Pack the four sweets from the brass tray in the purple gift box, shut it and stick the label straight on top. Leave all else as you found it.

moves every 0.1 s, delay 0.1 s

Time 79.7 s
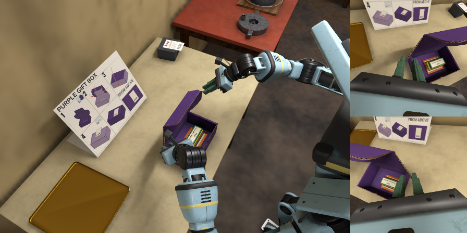C553 R535723456428569500499499600013e649704468 L494722382460569561584501554013e533711279

R499510511499500514500 L490509495512499507500
R499508510499500514492 L490508495512500507493
R500509511500500514500 L490509494512500507500
R499506509500500511500 L492507495509500506500
R500504504 L497504498504500503500
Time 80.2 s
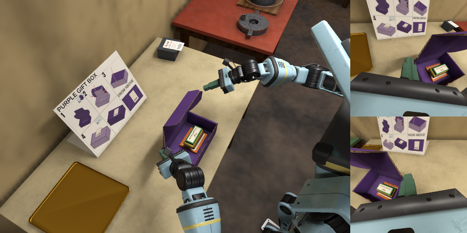C553 R535727462413549499499500600000e659713468 L489727379453549573584500554000e540714267

hold
hold
hold
R483497499 L491496515
R468494496 L484493529
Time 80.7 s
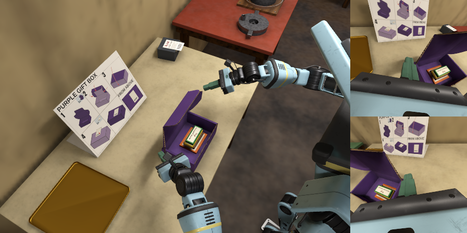C553 R535728463411546499499500600000e661715468 L488727379452546575584500554000e542716266

R472495489 L493496530
R486500481500500500500 L508500523
R498500478 L519500515
R502501477 L523500510
R502501481500498500500 L520501508501502500500e502504502
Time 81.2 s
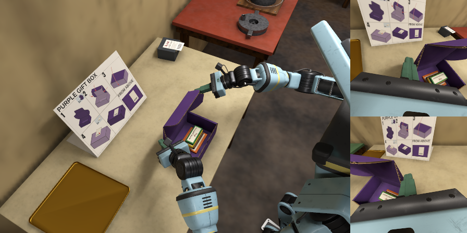C553 R525727455411546499499500600000e650715463 L490726392452545575584500554000e539721280

R501501484500495500500e501498502 L514501508500505500500
R500501488500490499500 L509501507499511499500
R499501491500484498500 L507501506498516499500
R499502493500481498500 L506502505498518499500
R500502492500481498500 L506502504498519499500
